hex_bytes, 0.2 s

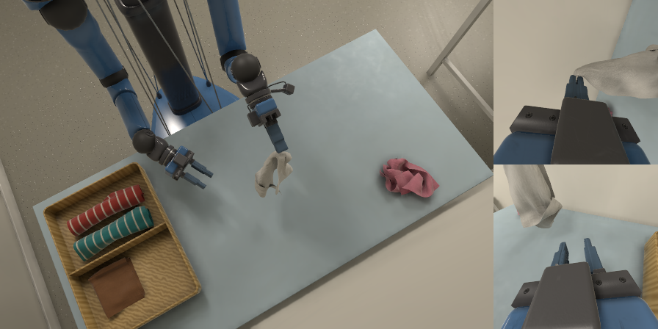R -180 1142 327, 83 27 -49, -48 -10 -87, 33. L 49 921 349, 40 34 -85, -14 94 31, 2. Base. Camera 1318, -4 95 31, 100 4 0

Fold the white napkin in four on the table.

7FB7BD85A72F8287B29E78557DF83B7FE6FD7A0F74800800800
